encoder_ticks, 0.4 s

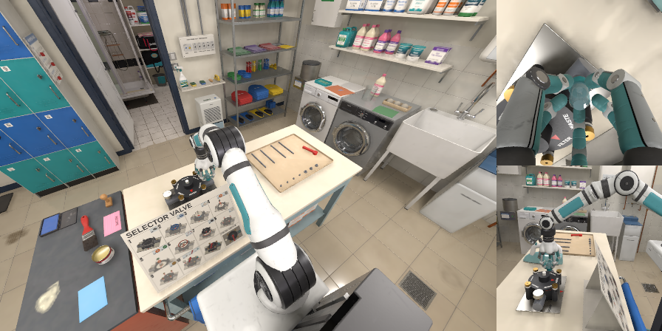R joints 3 53 72 -1 55 -171, 719 -36 99, 0 -1 -100, -98 21 0, 36, tips 0 -26 146, 25 -8 147, 15 21 146, -16 21 147, -24 -8 147. Torso joints 767. Base. Head -33 44. Camera 12 142 856, 59 -39 -70, -55 -83 0
2083,2652,2871,2042,2669,107,36,0,-26,146,25,-8,147,15,21,146,-16,21,147,-24,-8,147,767,0,0,2048,1667,2554

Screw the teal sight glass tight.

2081,2649,2876,2037,2663,126,22,0,-19,146,18,-6,147,12,16,146,-11,15,147,-18,-6,146,767,0,0,2048,1667,2554
